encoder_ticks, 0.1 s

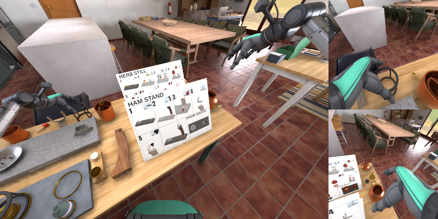R joints 80 54 -47 81 70 -73 43, 651 -304 1089, 11 40 -91, 97 -26 0, 96, tips 15 -11 123, 24 105 125, 6 106 125, -10 40 66, -21 39 59. L joints 35 52 -7 62 66 -53 17, 609 525 848, 23 -42 -88, -87 -50 1, 96, tips 15 12 123, 24 -104 125, 6 -107 125, -10 -40 66, -22 -39 59. Torso joints 239. Base. Head 0 38. Camera 143 0 1292, 70 0 -71, 0 -100 0
2963,2657,1515,2970,2843,1215,2534,96,15,-11,123,24,105,125,6,106,125,-10,40,66,-21,39,59,2451,2634,1966,2757,2800,1449,2240,96,15,12,123,24,-104,125,6,-107,125,-10,-40,66,-22,-39,59,239,0,0,2048,2047,2480

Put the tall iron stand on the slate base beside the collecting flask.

2963,2658,1515,2970,2843,1214,2534,96,15,-12,123,24,106,124,6,105,125,-10,40,65,-21,39,59,2444,2619,1969,2735,2804,1474,2215,96,15,12,123,24,-106,124,6,-107,125,-10,-40,66,-21,-39,59,239,0,0,2048,2047,2480
